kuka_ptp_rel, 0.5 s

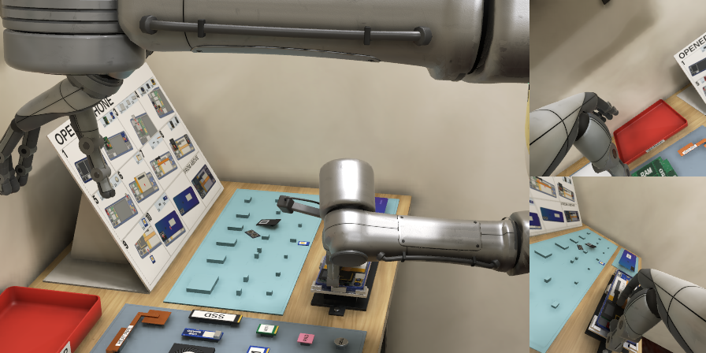R joints -12 5 -19 110 -38 -103 105, 380 -333 41, 11 -3 -99, -6 -100 2, 15, tips 16 28 122, 18 73 124, 7 47 80, -11 43 71. L joints 89 32 -83 85 -123 70 -100, 673 -25 310, 0 0 -100, -100 0 0, 104, tips 9 10 133, 25 -112 135, 6 -113 135, -11 -113 131. Torso joints 882. Base. Camera 195 876 736, 22 -89 -39, -97 -23 -2

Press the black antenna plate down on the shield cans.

R: PTP_REL {A1 0.24, A2 -0.17, A3 0.15, A4 1.71, A5 -0.37, A6 -1.49, A7 -1.36}
R: GRIP(15.6)
